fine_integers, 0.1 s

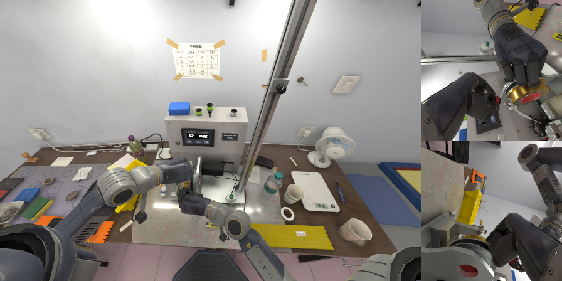R 355 115 956, 84 40 -36, -37 92 13, 0, tips 21 44 80, 18 48 125, 6 43 75, -10 40 66, -22 39 59. L 403 119 1044, 74 0 -68, -6 100 -6, 11, tips 15 -29 124, 17 -64 125, 6 -45 63, -10 -43 56, -22 -42 51. Base. Head 3 46. Camera 111 5 1504, 70 3 -72, 5 -100 0
35472,11523,95599,-2902,19416,3865,0,2100,4415,8041,1767,4766,12453,580,4316,7480,-994,4017,6619,-2188,3901,5937,40292,11907,104357,-943,23135,-366,1056,1544,-2900,12355,1744,-6404,12531,628,-4508,6287,-1003,-4316,5571,-2194,-4201,5070,0,0,0,505,7994

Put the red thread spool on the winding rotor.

35533,11517,95559,-2895,19432,3860,0,2115,4404,7989,1730,4811,12430,578,4315,7471,-969,4018,6692,-2190,3908,5939,40779,12099,103302,-802,23153,-318,0,1844,-5100,11655,1944,-4104,11631,623,-4436,6269,-1015,-4340,5558,-2122,-4117,5149,8,-3,1,521,7995
